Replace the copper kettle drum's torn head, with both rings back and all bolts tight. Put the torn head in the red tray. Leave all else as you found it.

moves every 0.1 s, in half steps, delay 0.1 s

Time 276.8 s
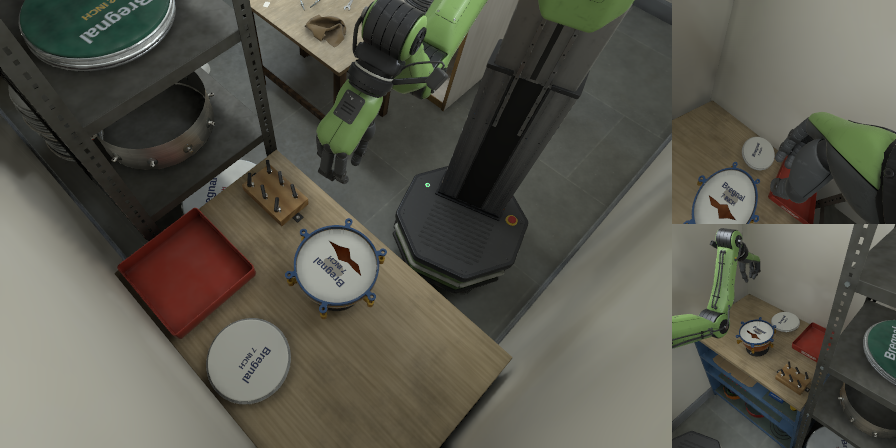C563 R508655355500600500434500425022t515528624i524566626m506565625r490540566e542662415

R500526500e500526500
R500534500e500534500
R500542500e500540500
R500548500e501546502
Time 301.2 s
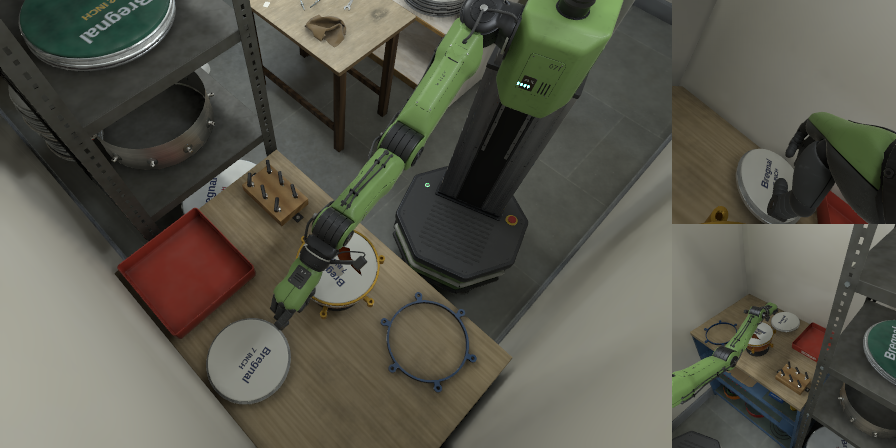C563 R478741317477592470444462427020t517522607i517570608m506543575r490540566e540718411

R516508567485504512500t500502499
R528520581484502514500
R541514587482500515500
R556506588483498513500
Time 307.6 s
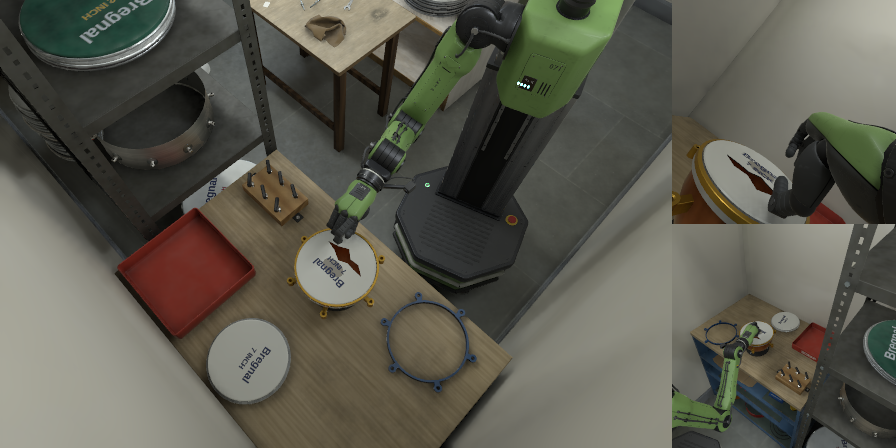C563 R504736357462574445457433439017t517524607i517570608m506543575r490540566e552757457

R428512426512508491500
R432510425512506491500
R434508420513506489500
R439504416515504488500
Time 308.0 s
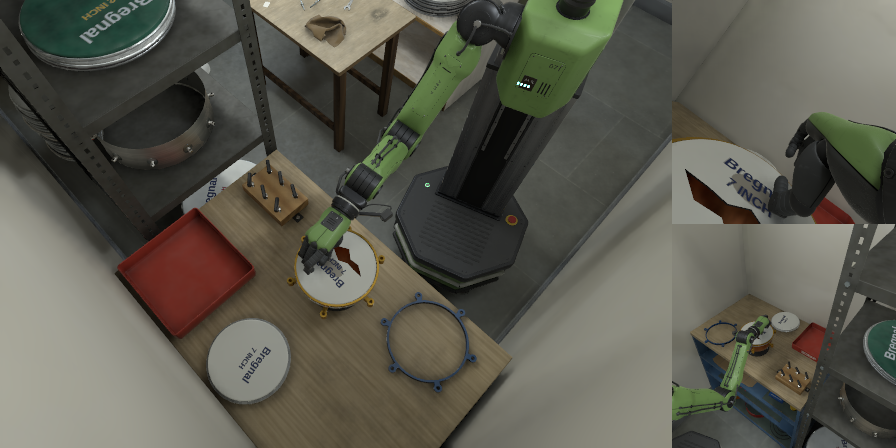C563 R489739342464581454450441436017t517525607i517570608m506543575r490540566e546748439

R450498416515502488500t500499500
R462488418515500488500
R476490428515498488500
R492502437516494490500
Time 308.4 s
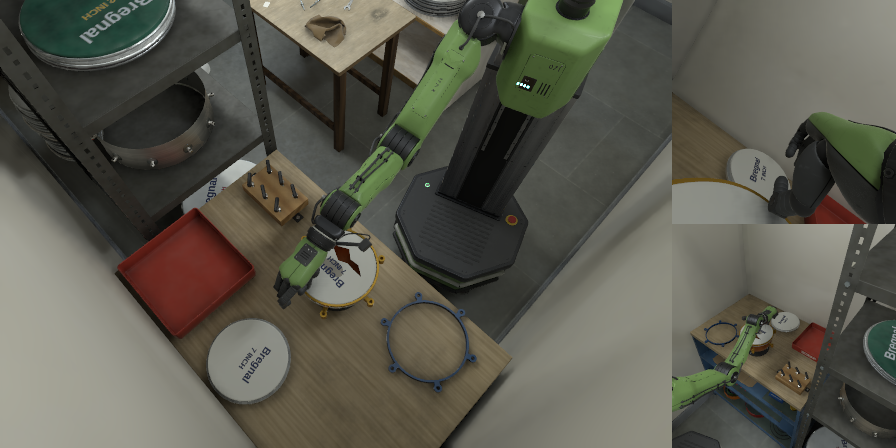C563 R478739324472589464444454431017t517524607i517570608m506543575r490540566e541729419

R500522460511496494500
R500540483503498497500
R503540503
R507520512500500500500
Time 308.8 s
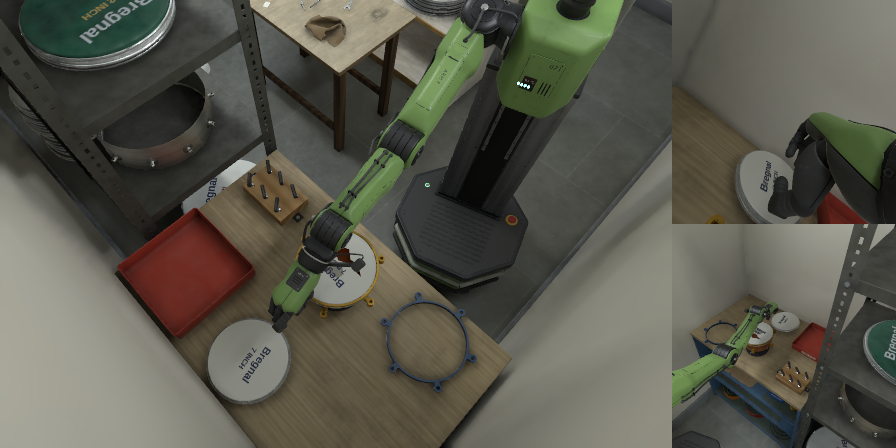C563 R478743315478593470444463426017t517524607i517570608m506543575r490540566e540715410

R513504517
R513500517
R509500512
hold
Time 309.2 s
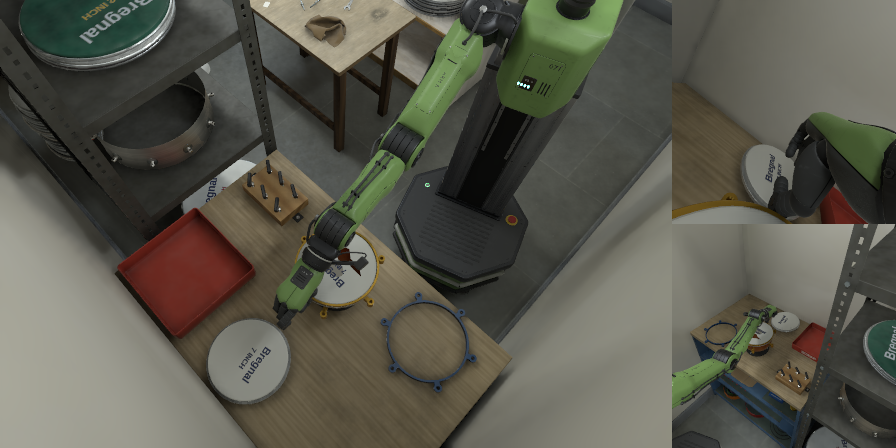C563 R480746318477593470444463426017t517524607i517570608m506543575r490540566e541721413

R501502504
hold
hold
R496494495t499497500
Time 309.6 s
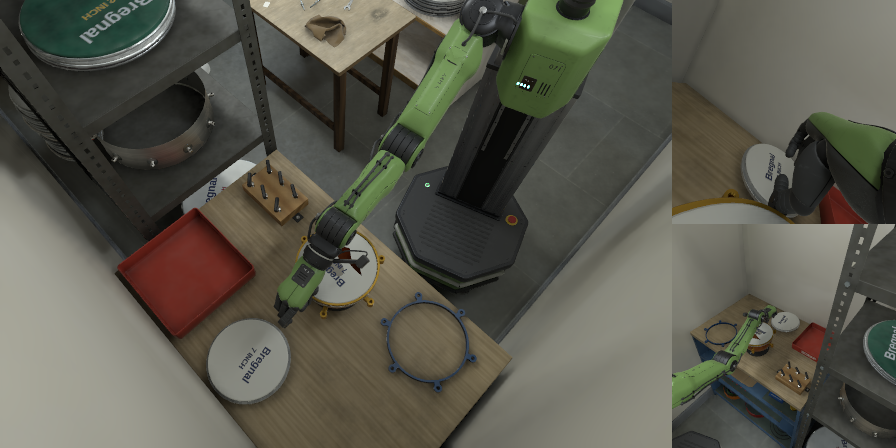C563 R480746319477593470444463426015t518526606i517570608m506543575r490540566e542722413

R489482483
R488466490497500503500
R491458512493502505500
R502474540490504508500t500501500
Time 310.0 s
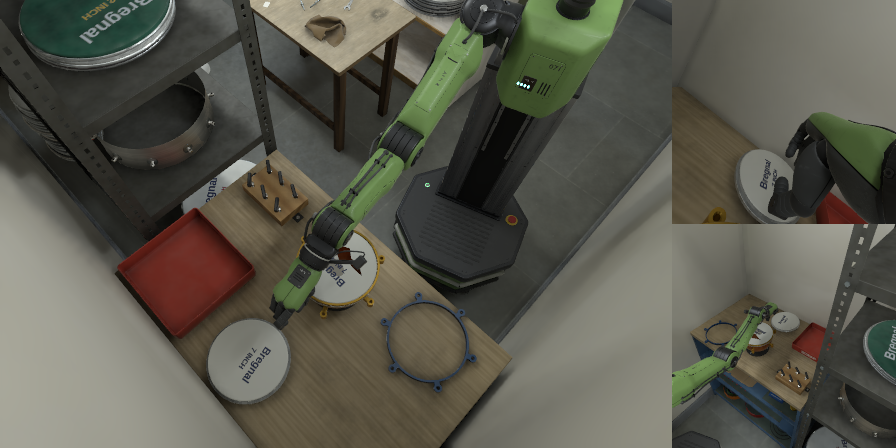C563 R478741317476592469444461427018t517524606i517570608m506543575r490540566e540718411

R512498562487504511500
R521520575483504513500
R537518584483502513500
R552510590483498513500
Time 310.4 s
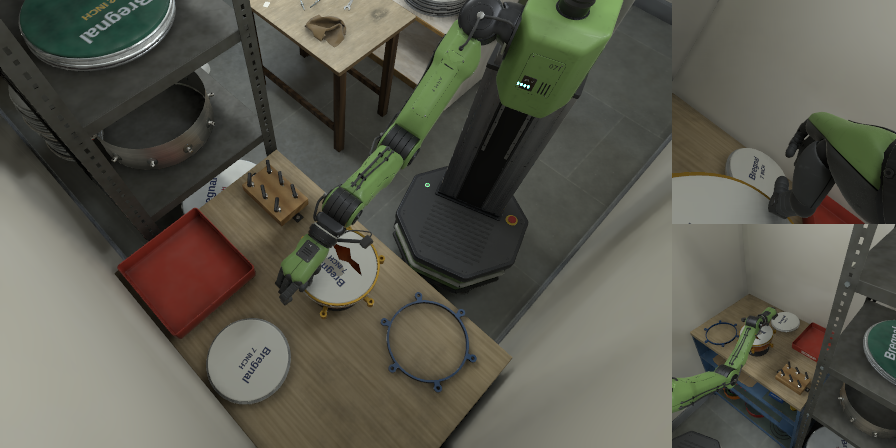C563 R481740330468586460446449433017t517525606i517570608m506543575r490540566e542734423

R562504588485496512500
R567502584487494511500t500498501
R569498579489492510500t500497501
R572492576488492509500t500496501
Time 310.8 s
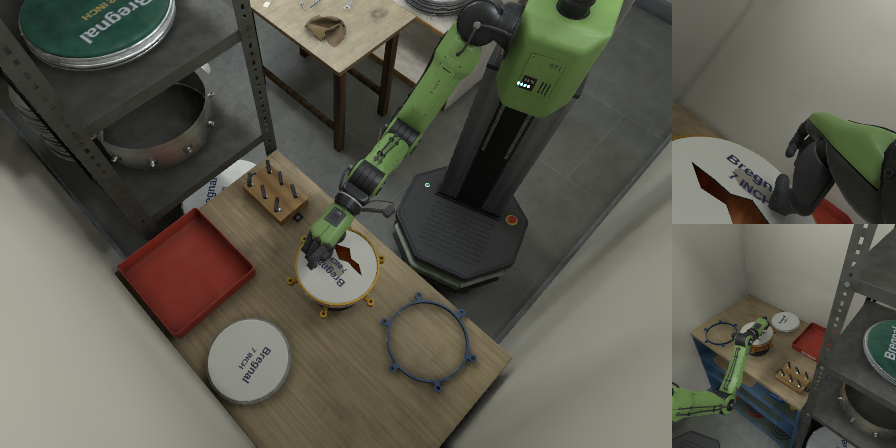C563 R494739348462578450453438437015t517527606i517570608m506543575r490540566e548751444

R576486574489492506500
R577486570489490506500
R563504556491490505500t500501500
R545526541494492502500
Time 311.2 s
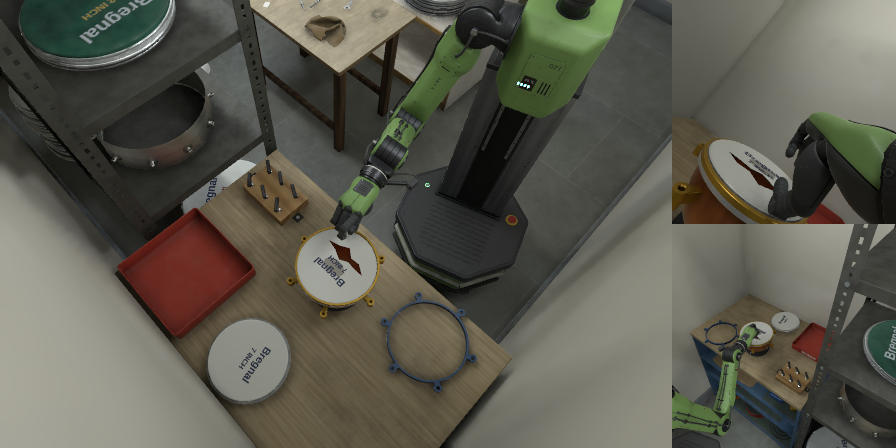C563 R509736363462572442461430440018t517523607i517570608m506543575r490540566e553759463

R524544525498494501500
R511550513500494500500
R503534501
R498512494500500500500
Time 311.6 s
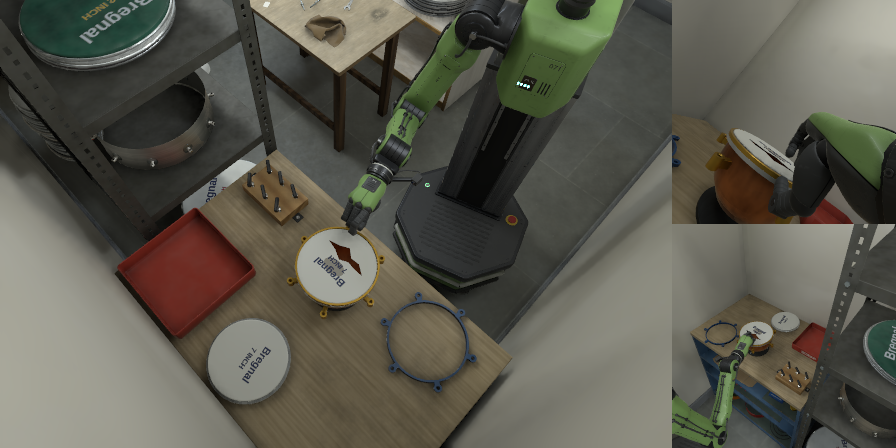C563 R514745368464571439464429439017t517524607i517570608m506543575r490540566e557761474

R497502491
R497500492
R499498496
R499494498
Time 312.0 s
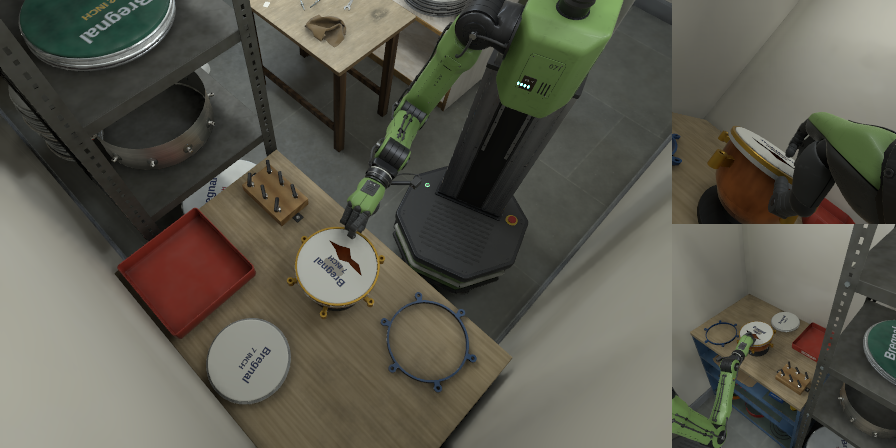C563 R513745366464571439464429439017t517524607i517570608m506543575r490540566e558762473

R499492498
R499492498
R499490498
R499488498
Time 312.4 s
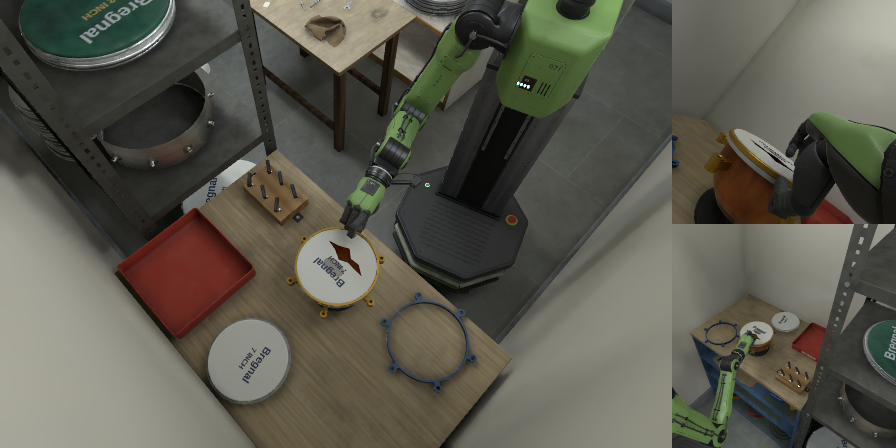C563 R513744366463571440464429439017t517524607i517570608m506543575r490540566e557762473

R499490496500500500500
R499492496t501501499
hold
R500496500500500500500t500501499
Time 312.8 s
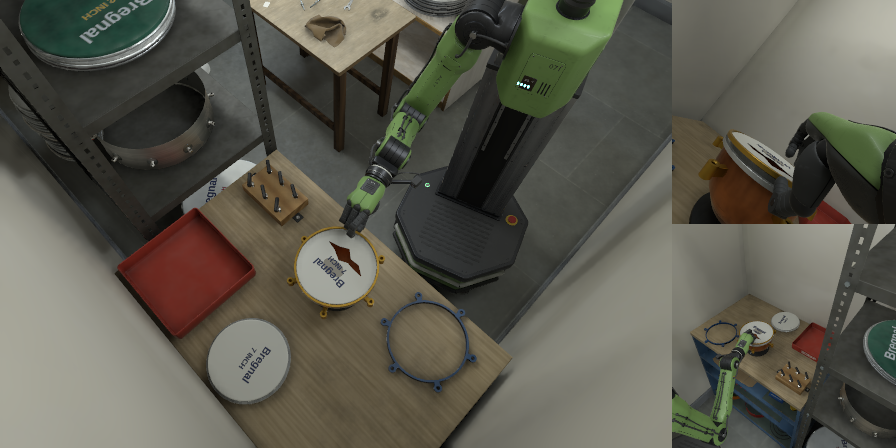C563 R513742365463571440463429440017t517524607i517570608m506543575r490540566e557761471

R500498500
hold
R501500497502500499500
R501498496505502496500
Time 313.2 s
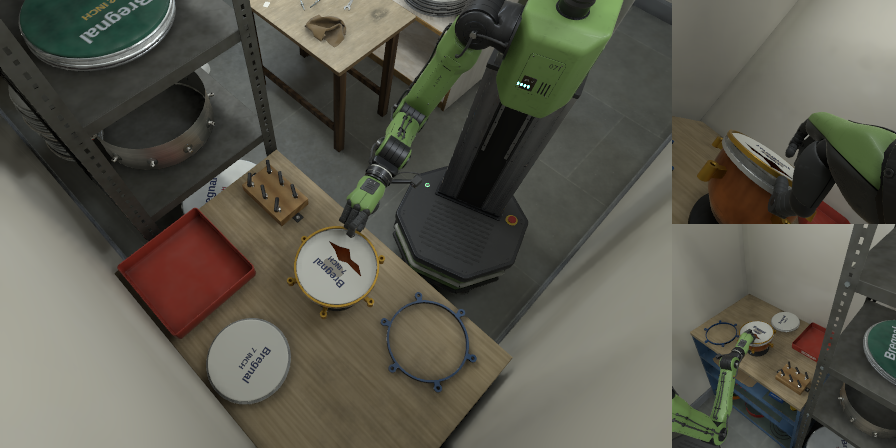C563 R513741365463571440463429440017t517524606i517570608m506543575r490540566e557761471

R499496492510504492500
R498496488516506490500
R500502487522508485500
R500504487524508485500
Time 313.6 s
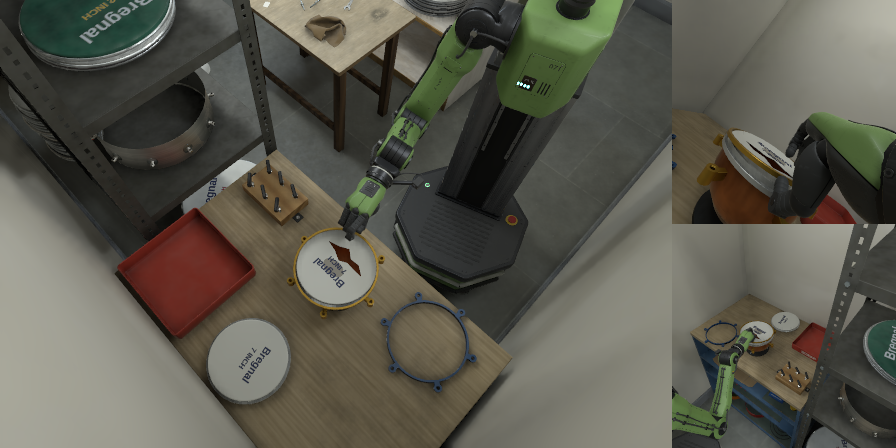C563 R512741364465578447457437435017t517525606i517570608m506543575r490540566e557761465

R498504488522506485500
R497502492519504487500
R498504494515504488500t500500501
R498508494519504487500
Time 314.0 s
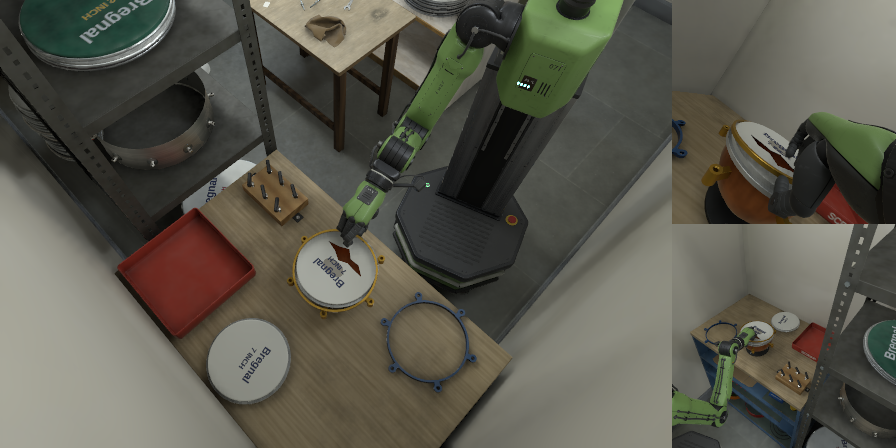C563 R512743362472588461448452429017t517525606i517570608m506543575r490540566e556759453

R496512495522506484500
R496514495525506480500t500499501
R499516496527506480500
R502514499527506480500
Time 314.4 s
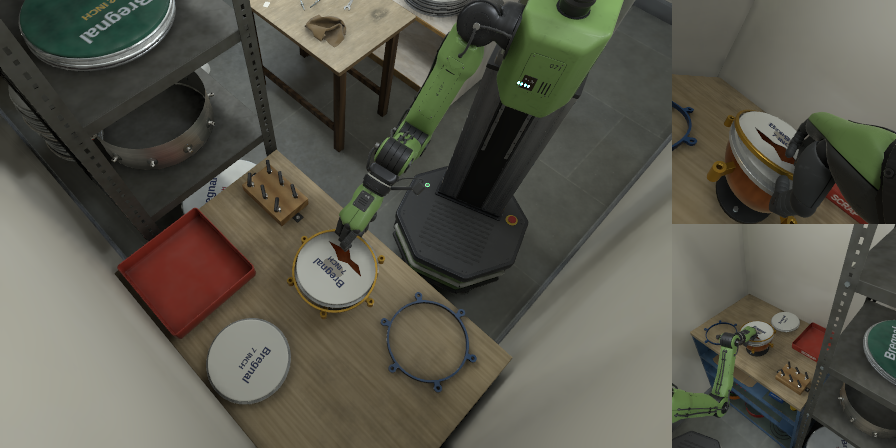C563 R513744362482596477440471425016t516526606i517570608m506543575r490540566e554755444

R504512501525506480500
R508508504525506480500t502497502
R510504505525504480500
R508500504515502488500
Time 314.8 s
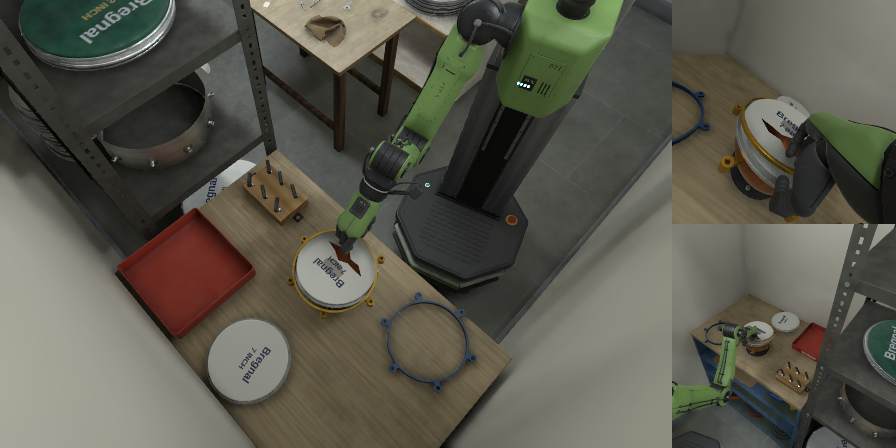C563 R515746363496600495435494425017t517524607i517569608m506543575r490540566e552749435

Rt499500500
Rt499501499
R500502500500500500500
Rt500505499i500496500
Rt501505500i500495500
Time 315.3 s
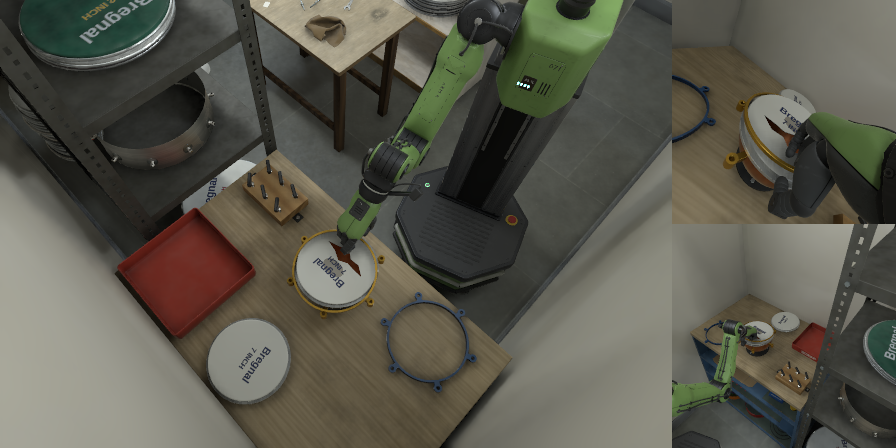C563 R515746364500600500434500425017t517524606i517569607m506543575r490540566e551747432

hold
Ri500496500
Rt500501500i500496501
Rt500502500i501496501
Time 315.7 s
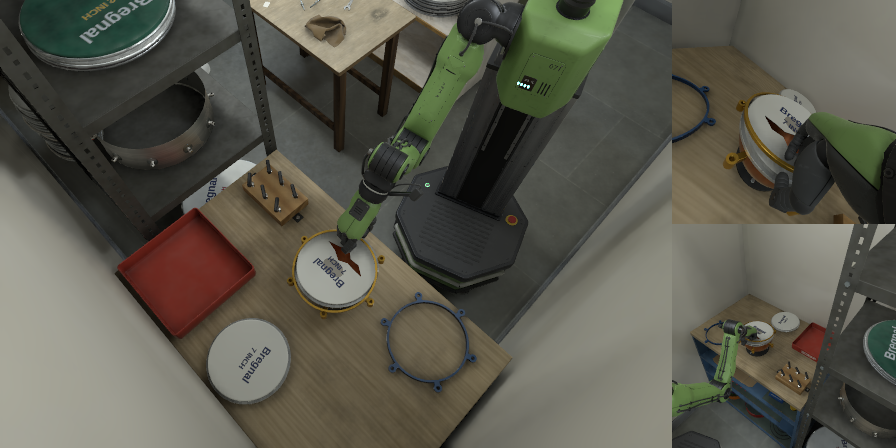C563 R515746364500600500434500425009t518529606i518564607m506543575r490540566e551747432

Rt500503500i501496501
Rt500504500i501495500
Rt500504500i500495500
Rt500503500i500495500
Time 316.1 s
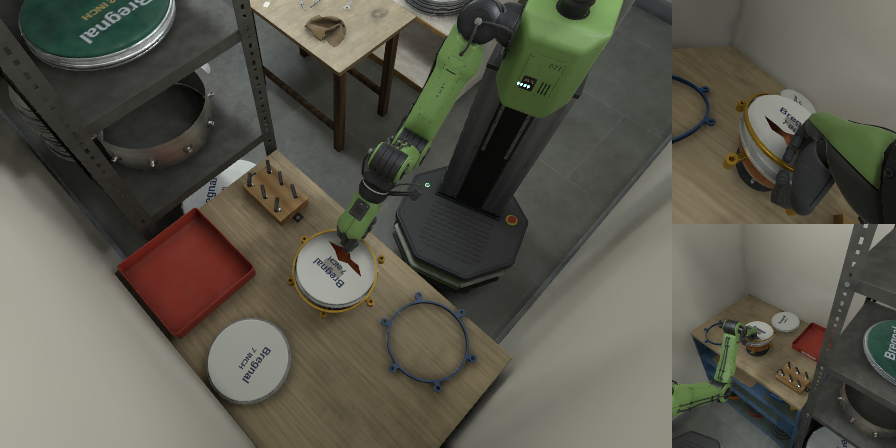C563 R515746364500600500434500425003t518533607i519558608m506543575r490540566e551747432

Rt500503500i500496501
Rt500498500i501496501
Rt500499499i500500499
Rt500503498i500497498m500500498r500500498
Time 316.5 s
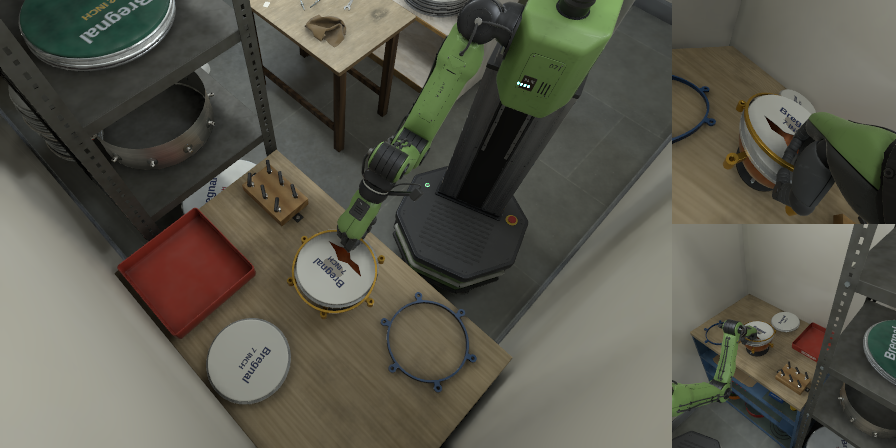C563 R516745364500600500434500425000t518534607i519553608m506543575r490540566e551747432

Rt500506498i500497498m500500497r500500497
Rm500500497r500500497
Ri500497499m500500497r500500497
Rm500500497r500500497
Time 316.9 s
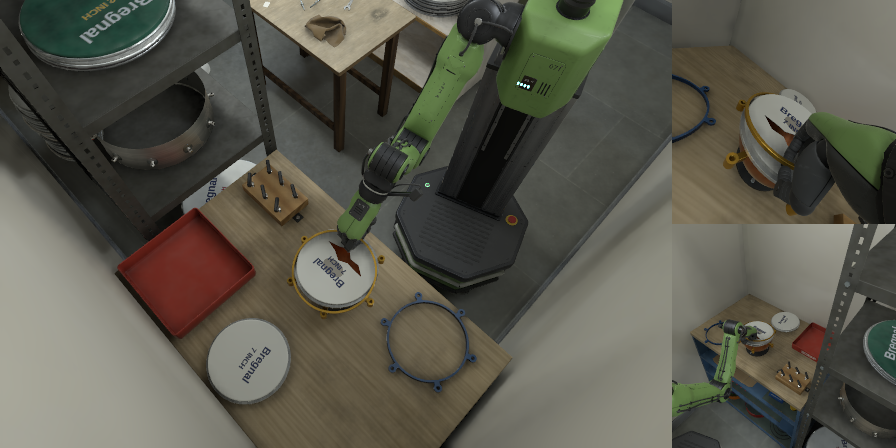C563 R515746364500600500434500425000t518538605i519551606m506543571r490540563e551747432

Rt501503499i501497499m500500497r500500497
Rm500500497r500501497
Rt500503499i500497499m500500497r500501497
R500496500t500503499m500500497r500501497
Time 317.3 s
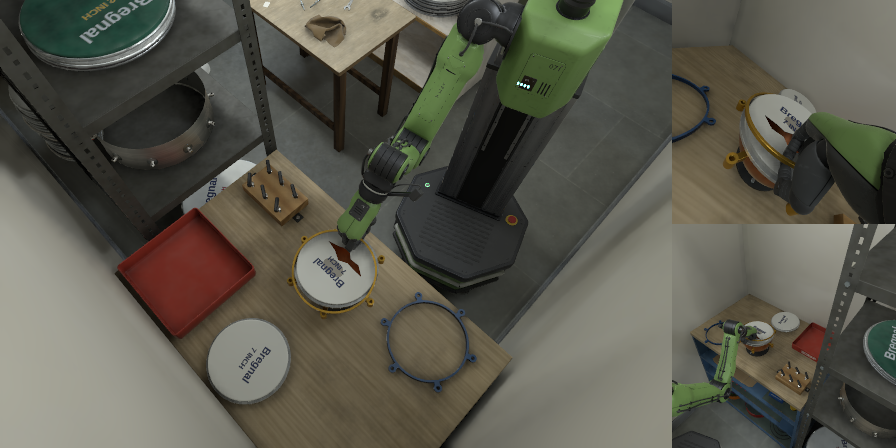C563 R515746364500600500434500425000t518539605i520550606m506544567r490541559e551747432

R496488495t500504499m500500497
R490478491r500501498
R486464486497500503500m500501498
R485452482493500505500r500501499
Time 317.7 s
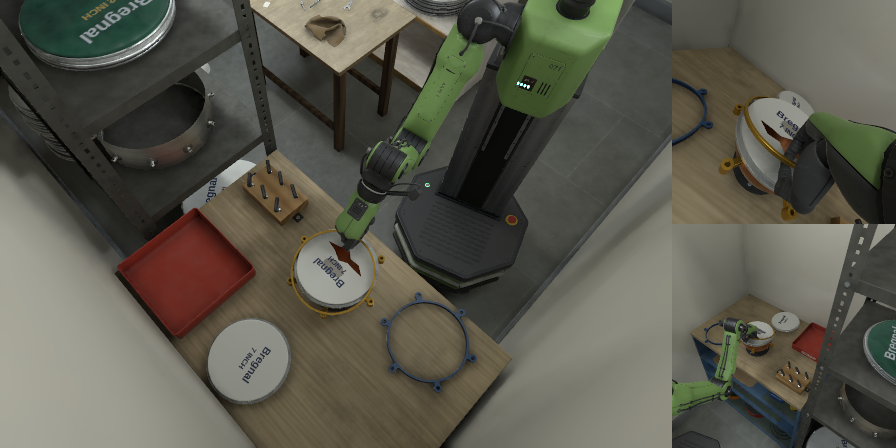C563 R514743362500600500434500425000t517539606i519550607m507544564r490542556e550745430

R482442479490498508500m500501499
R478436474487498511500t501504498r500501500
R472432470485498512500
R470434464485498512500
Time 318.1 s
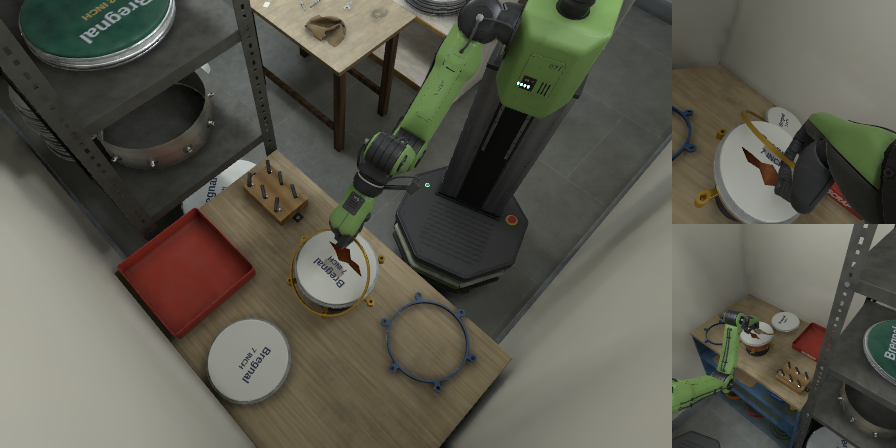C563 R509730357493599492435489425000t517539606i519550607m507545563r490543556e547740425

R466436459487498511500
R462440454489498510500
R458446449487498511500i501496498
R457452446485498512500
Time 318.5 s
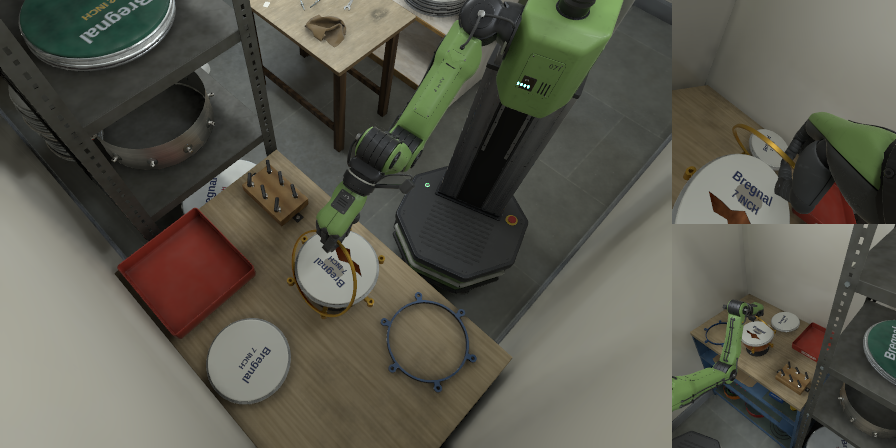C563 R502718349487598484437479425000t517539606i519550607m507545563r490543556e543731419

R453458443485498512500
R452464439487498511500t500502499i500499499m500500501r500499501
R451474437488498509500m500499503r500499502
R454480438490498508500t500501499i500498499m500499504r500499503
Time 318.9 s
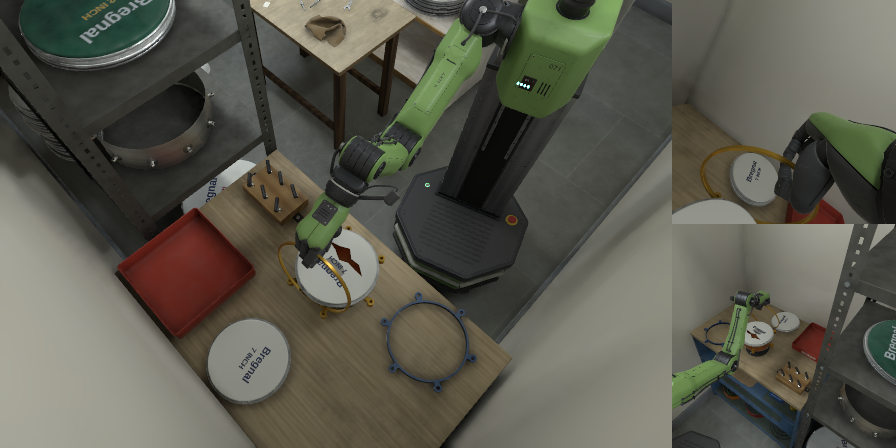C563 R491709334479594474441466426000t517539606i520550607m507545563r490543556e540722414

R461480446492498507500t501504498i501496498
R469476456492498507500i501495497m500501500r500501500
R482476475493498505500m500501498r500501498
R494476489m500500497
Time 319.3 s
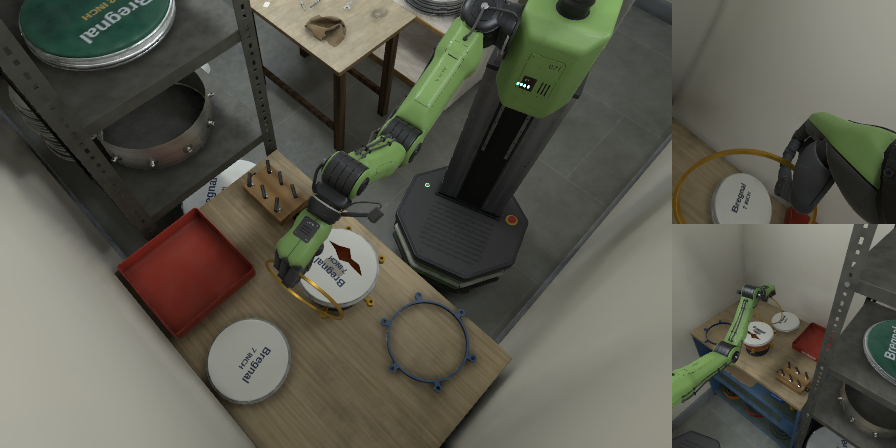C563 R483704324475592469444460427000t517539606i520550607m507544566r490543558e538711410

R500478500496500501500i500497498m500500498
R503480503r500500499
R503480501m500501499
R499476498498500501500
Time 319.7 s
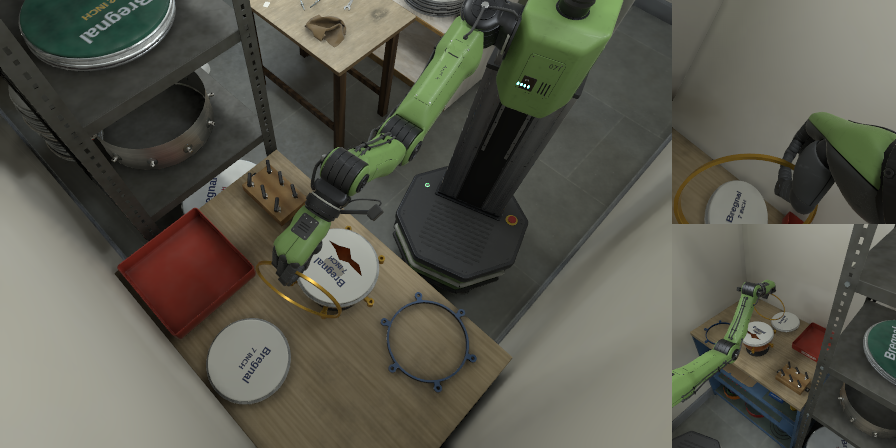C563 R482700323475591467444458428000t517539606i519550607m507545563r490543556e538709409

R503478501i501496498
R504482505
R503488503
Rt501505498
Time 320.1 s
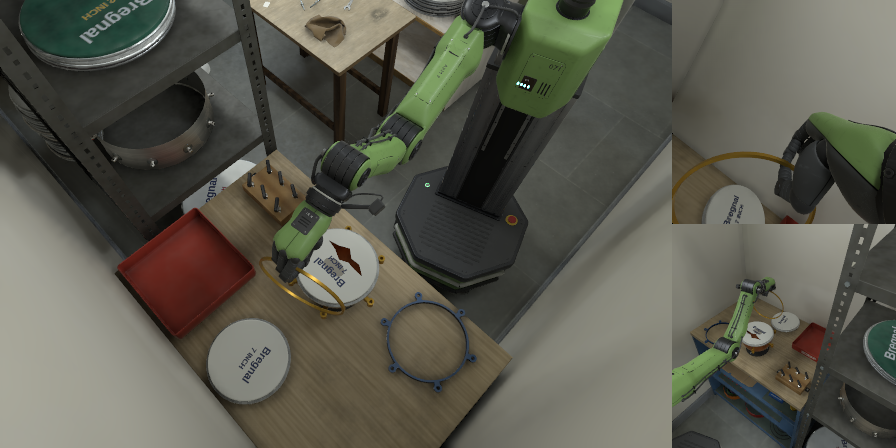C563 R483696323474591466444458429000t517539606i520550607m507545563r490543556e538707408

Ri500497498
hold
Ri501496497
B500500509
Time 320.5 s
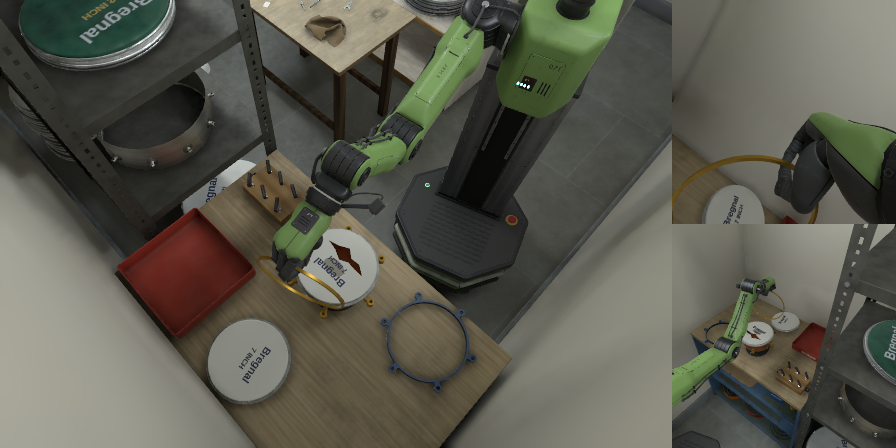C563 R483696323474591466444458428000t517539606i519550607m507545563r490543556e538706408

B500500525
R504498499 B500500543
R505498496 B500500556
B500500565
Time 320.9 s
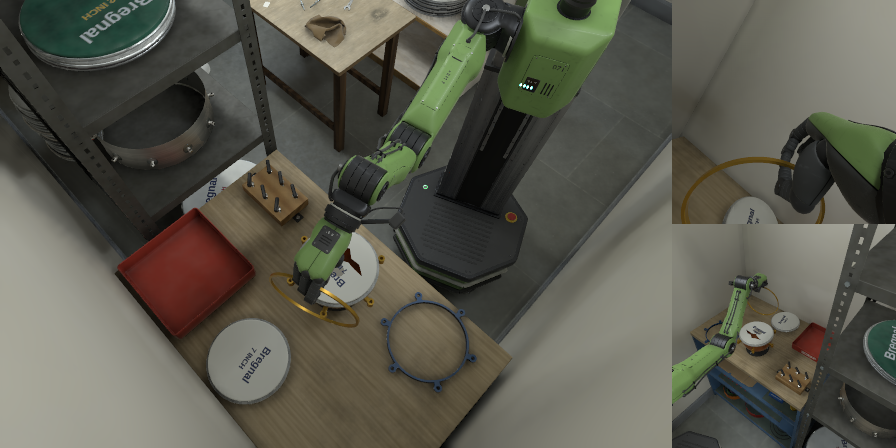C563 R496696311478591464451458424000t517539606i521550607m507545563r490543556e542706402

R502498499501500502500 B500500567
B500500564
B500500555
R501498502500500500500i499497498 B500500542
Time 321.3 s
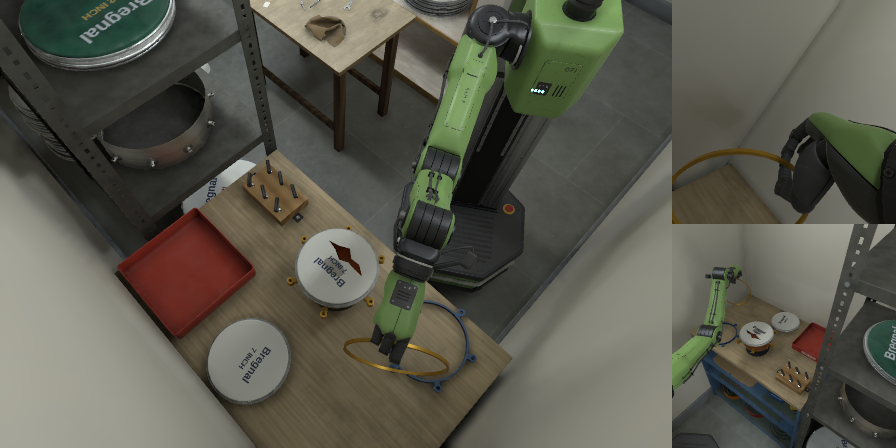C563 R529696287484591461467458416000t517539606i521550607m507545563r490543556e557706386

R499498503 B500500525
R497498503
R495498504
hold
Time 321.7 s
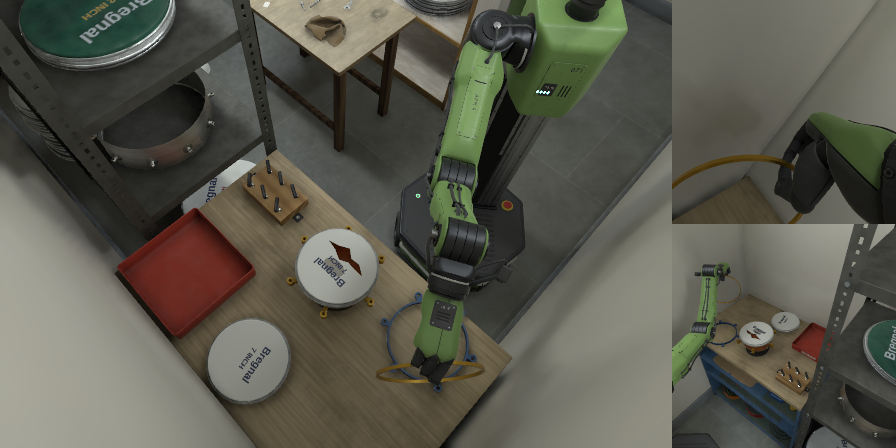C563 R541696282487591460472458414000t517539606i519550607m507545563r490543556e564706380

hold
hold
R513498495498498501500
R523498492494496502500
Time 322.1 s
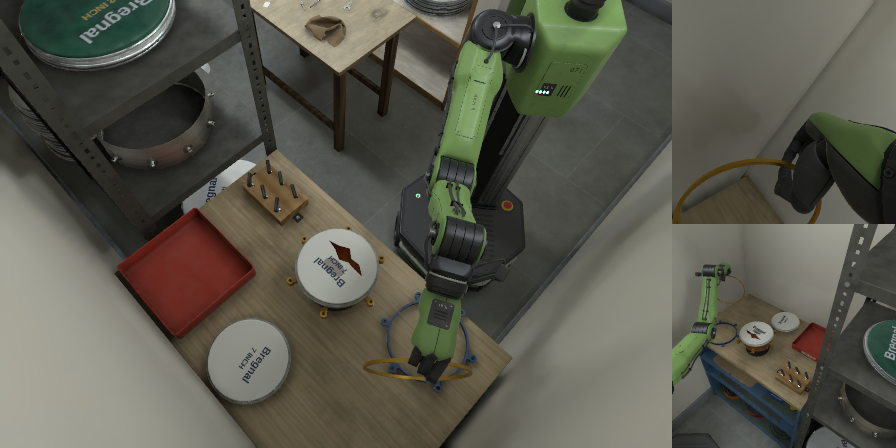C563 R540696282487590460472457414000t517539606i519550607m507545563r490543556e564706380

R519500493496496501500
R511500496498498501500
R513498495496498501500
R521498494496496499500
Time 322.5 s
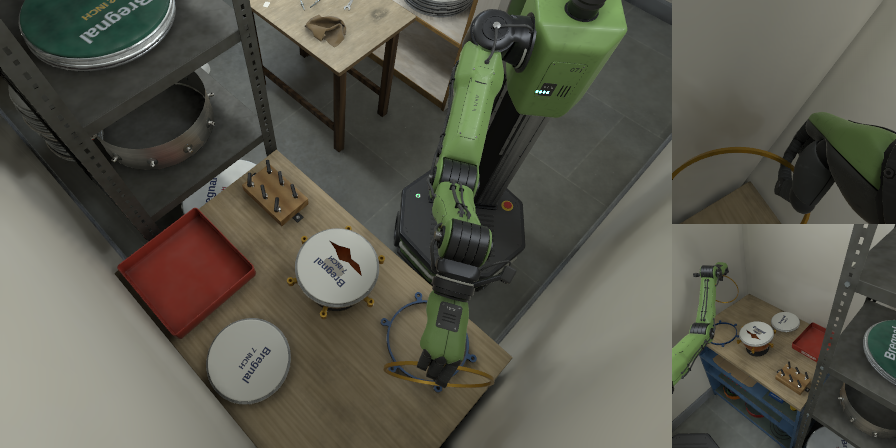C563 R544696280487589457475455414000t517539606i519550607m507545563r490543556e565707380

R519500495
R509498497498498501500
hold
hold
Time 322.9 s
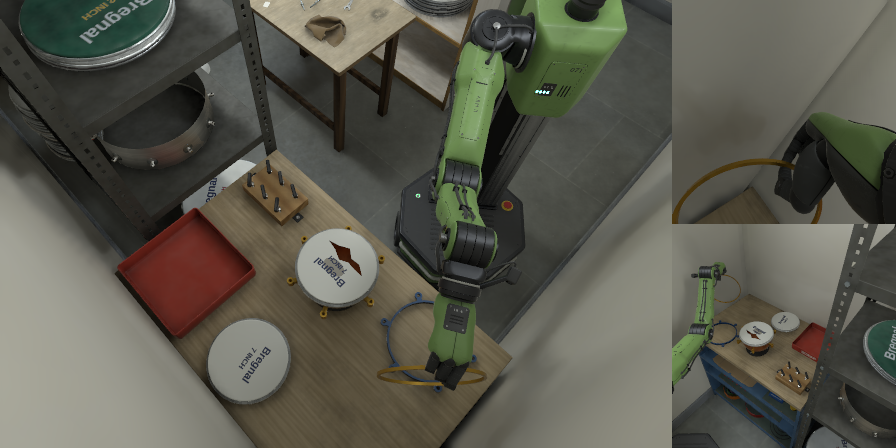C563 R547696279487588455477453415000t517539606i519550607m507545563r490543556e567708380

hold
hold
R503498501i501495498
R503498501
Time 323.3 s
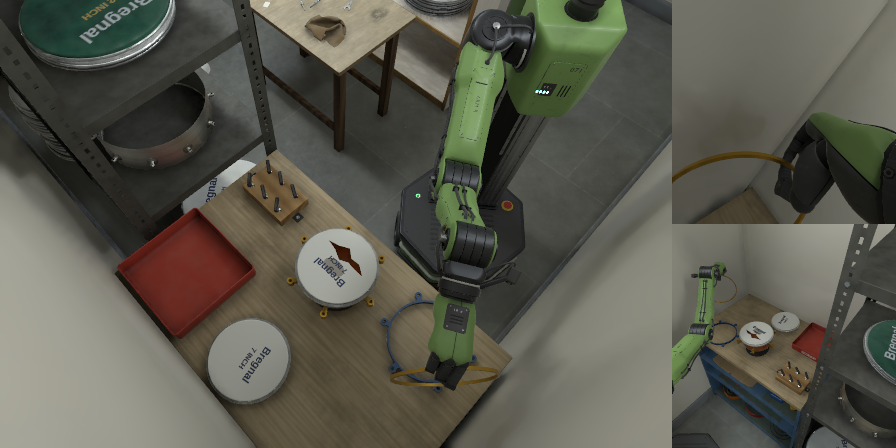C563 R547695279487588455477453415000t517539606i519550607m507545563r490543556e567708380

hold
Ri501497497
hold
hold
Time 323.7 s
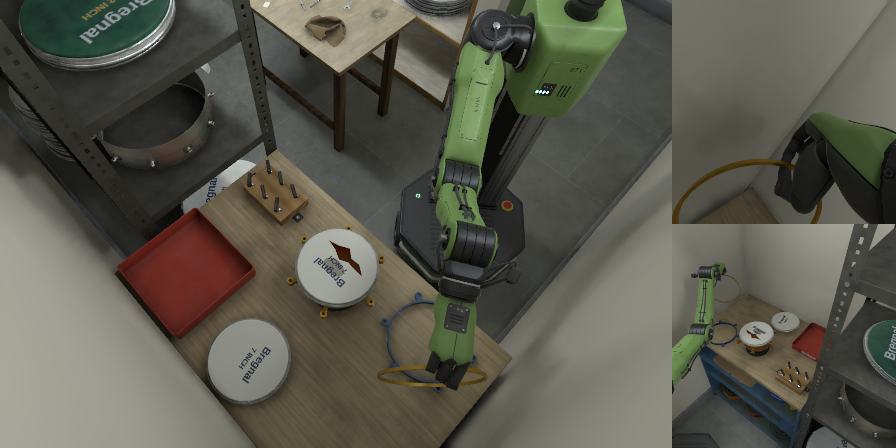C563 R547695279488588455477453415000t517539606i520550607m507545563r490543556e567708380

R500528489
R496558478498500501500
R495574474498500501500i500495498
R496572476496500501500
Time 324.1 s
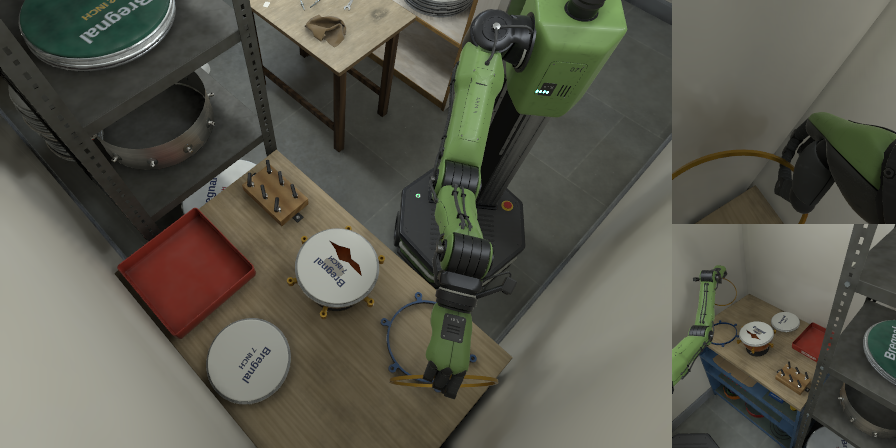C563 R546703276488588454477452415000t517539606i520550607m507545563r490543556e567710380

R498572482i500495497
R499570485496500501500
R498564490i500497497
R500562494
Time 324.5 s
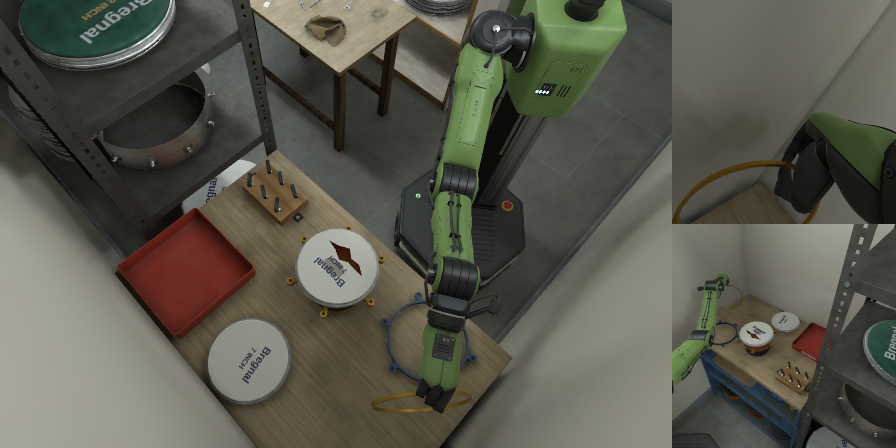C563 R546719272487587452478450416000t517539606i519549607m507545563r490543556e568716382

R501552497i501497498
R502546499500500500500i501495497
R501538502
R503532508
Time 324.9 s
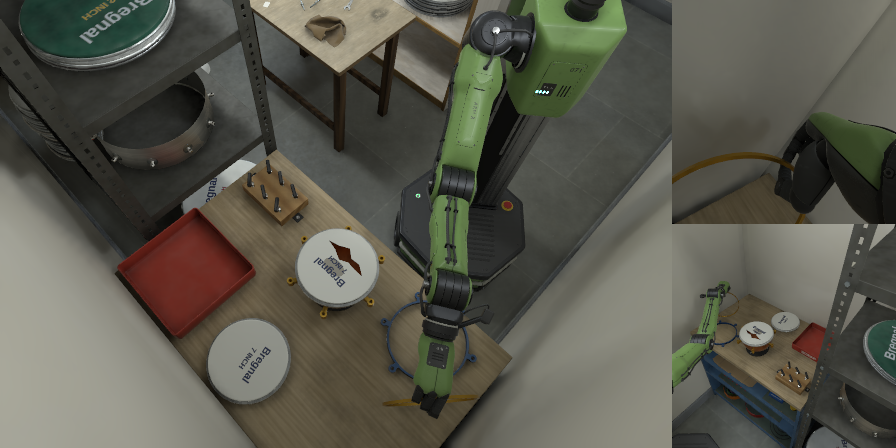C563 R546730271488587452478450416000t517539606i519550607m507545563r490543556e568720384

R506518523504500499500
R509510542508500499500
R513508559510502498500i501497498
R517514570513502495500
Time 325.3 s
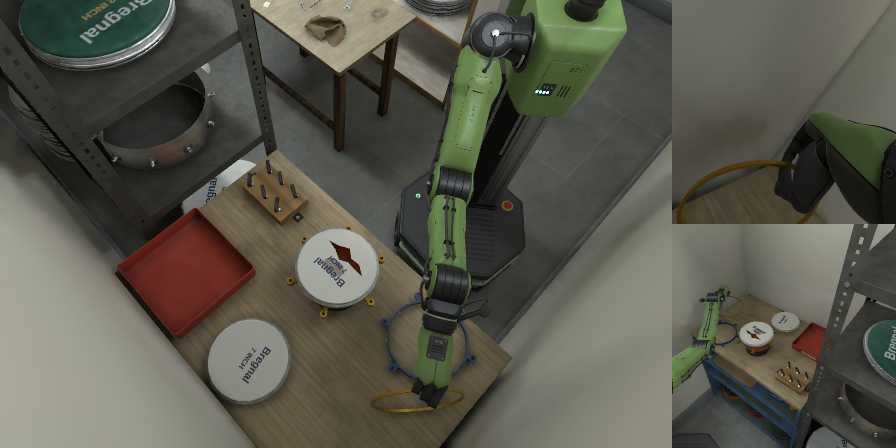C563 R547734278488588455478453414000t517539606i519550607m507545563r490543556e569726388

R519524574515502495500
R519530576518502496500
R520538573519502495500
R519546570521502494500
